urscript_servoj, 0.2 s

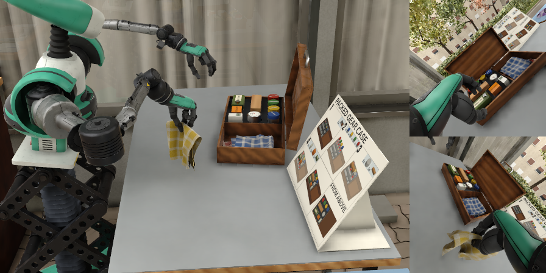R joints 98 56 -84 136 60 -69 56, 424 -63 992, 8 3 -100, 87 48 8, 0, tips 13 33 125, 25 47 125, 6 50 125, -10 43 56, -22 42 51. L joints 51 100 -44 120 98 -29 -2, 502 334 1019, 31 -14 -94, -86 37 -34, 41, tips 15 -19 124, 24 -75 125, 6 -75 125, -10 -40 66, -21 -39 60. Torso joints 233. Base. Camera 458 -1510 1702, 2 89 -46, 100 -4 -3
servoj([1.7062, 0.9823, -1.4685, 2.3689, 1.0466, -1.2039, 0.9777]) # right
rq_move(255) # right
set_thumb([0.013, 0.033, 0.125]) # right
set_index([0.025, 0.047, 0.125]) # right
set_middle([0.006, 0.050, 0.125]) # right
set_ring([-0.010, 0.043, 0.056]) # right
set_little([-0.022, 0.042, 0.051]) # right
servoj([0.8848, 1.7509, -0.7651, 2.0914, 1.7115, -0.5056, -0.0324]) # left
rq_move(146) # left
set_thumb([0.015, -0.019, 0.124]) # left
set_index([0.024, -0.075, 0.125]) # left
set_middle([0.006, -0.075, 0.125]) # left
set_ring([-0.010, -0.040, 0.066]) # left
set_little([-0.021, -0.039, 0.060]) # left
set_torso([0.233])
set_base([0.000, 0.000, 0.0000])

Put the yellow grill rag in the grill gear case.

servoj([1.7078, 0.8057, -1.4793, 2.3070, 0.9499, -1.3440, 1.1869]) # right
rq_move(254) # right
set_thumb([0.016, 0.051, 0.119]) # right
set_index([0.022, 0.040, 0.122]) # right
set_middle([0.005, 0.042, 0.121]) # right
set_little([-0.021, 0.041, 0.051]) # right
servoj([0.8848, 1.7507, -0.7659, 2.0910, 1.7136, -0.5047, -0.0343]) # left
rq_move(145) # left
set_index([0.024, -0.074, 0.125]) # left
set_little([-0.021, -0.039, 0.059]) # left
set_base([0.000, 0.000, 0.0001])
